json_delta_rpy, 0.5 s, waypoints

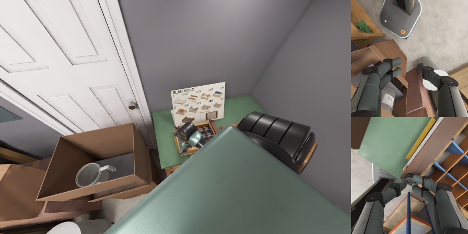R 292 -273 957, 0 0 -100, 23 -97 0, 11, tips 0 -14 145, 12 14 146, -12 12 146. L 186 240 981, 0 0 -100, -46 89 0, 30, tips 0 24 146, 12 -23 147, -12 -23 146. Base. Camera 107 -47 1687, 46 -38 -80, -63 -77 0

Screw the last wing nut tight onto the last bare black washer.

{"right": {"position": {"x": 1.4, "y": 5.7, "z": -0.5}, "rotation": {"roll": 0.1, "pitch": -0.1, "yaw": -55.8}, "grip": 0.09, "thumb": {"thumb_x": 0.0, "thumb_y": -0.7, "thumb_z": 0.1}, "index": {"index_x": 0.0, "index_y": -0.7, "index_z": -0.1}, "middle": {"middle_x": 0.0, "middle_y": 1.1, "middle_z": 0.3}}, "left": {"position": {"x": 0.0, "y": 0.3, "z": -0.1}, "rotation": {"roll": -0.1, "pitch": 0.0, "yaw": 0.0}, "thumb": {"thumb_x": 0.0, "thumb_y": 0.1, "thumb_z": 0.0}, "index": {"index_x": 0.0, "index_y": 0.4, "index_z": 0.1}, "middle": {"middle_x": 0.0, "middle_y": 0.7, "middle_z": 0.8}}, "base": {"forward": 0.0, "left": -0.1, "turn_left": 0.0}}
